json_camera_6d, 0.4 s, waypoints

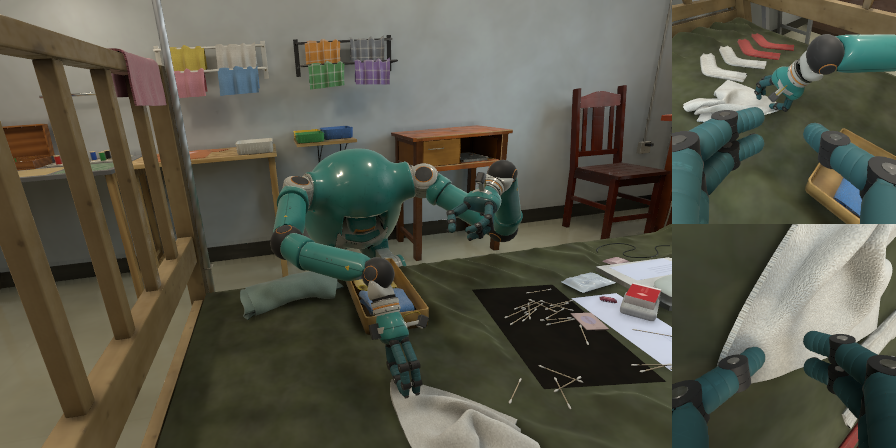R 141 329 765, 21 94 -28, 19 -32 -93, 29, tips 0 -23 146, 12 23 147, -12 23 147. L 304 14 912, -61 64 -46, -71 -19 68, 30, tips 0 24 145, 12 -23 146, -12 -23 146. Base. Camera 597, -6 -94 -32
{"right": {"position": [0.141, 0.329, 0.765], "rotation": [0.960, -0.141, 0.243, 0.188, -0.319, -0.929], "gripper": 0.029, "thumb": [0.000, -0.023, 0.146], "index": [0.012, 0.023, 0.147], "middle": [-0.012, 0.023, 0.147]}, "left": {"position": [0.304, 0.014, 0.912], "rotation": [-0.350, -0.742, -0.572, -0.707, -0.191, 0.681], "gripper": 0.030, "thumb": [0.000, 0.024, 0.145], "index": [0.012, -0.023, 0.146], "middle": [-0.012, -0.023, 0.146]}, "base": [0.000, 0.000, 0.000]}

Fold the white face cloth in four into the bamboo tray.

{"right": {"position": [0.073, 0.316, 0.838], "rotation": [0.997, -0.072, 0.026, 0.026, 0.000, -1.000], "gripper": 0.033, "thumb": [0.000, -0.028, 0.147], "index": [0.012, 0.023, 0.147], "middle": [-0.012, 0.023, 0.147]}, "left": {"position": [0.304, 0.014, 0.912], "rotation": [-0.350, -0.742, -0.572, -0.707, -0.191, 0.681], "gripper": 0.030, "thumb": [0.000, 0.024, 0.146], "index": [0.012, -0.023, 0.146], "middle": [-0.012, -0.023, 0.146]}, "base": [0.000, 0.000, 0.000]}
